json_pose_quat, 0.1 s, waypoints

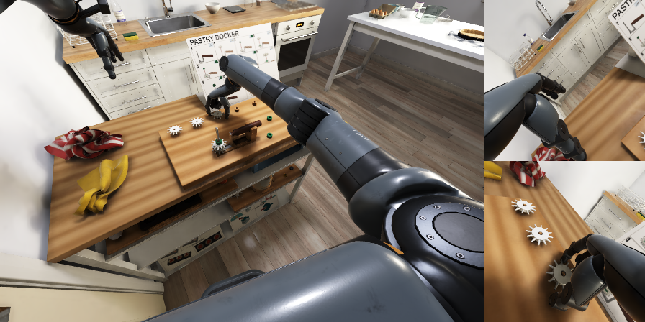R 750 -121 46, -12 9 -99, 66 75 -1, 37, tips 17 9 123, 27 83 125, 6 43 75, -13 40 66. L 770 172 280, 0 0 -100, -100 0 0, 96, tips 17 13 122, 29 -106 123, 6 -107 125, -18 -107 121. Camera 121 -25 523, 58 -19 -79, -31 -95 0
{"right": {"position": [0.750, -0.121, 0.046], "rotation": [0.069, -0.351, -0.934, -0.020], "gripper": 0.037, "thumb": [0.017, 0.009, 0.123], "index": [0.027, 0.083, 0.125], "middle": [0.006, 0.043, 0.075], "ring": [-0.013, 0.040, 0.066]}, "left": {"position": [0.770, 0.172, 0.280], "rotation": [0.000, -0.707, 0.707, 0.001], "gripper": 0.096, "thumb": [0.017, 0.013, 0.122], "index": [0.029, -0.106, 0.123], "middle": [0.006, -0.107, 0.125], "ring": [-0.018, -0.107, 0.121]}}

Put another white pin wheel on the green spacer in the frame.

{"right": {"position": [0.750, -0.120, 0.046], "rotation": [0.072, -0.349, -0.934, -0.022], "thumb": [0.016, 0.009, 0.123], "middle": [0.006, 0.044, 0.074], "ring": [-0.013, 0.041, 0.065]}, "left": {"position": [0.770, 0.174, 0.280], "rotation": [0.000, -0.707, 0.707, 0.000]}}
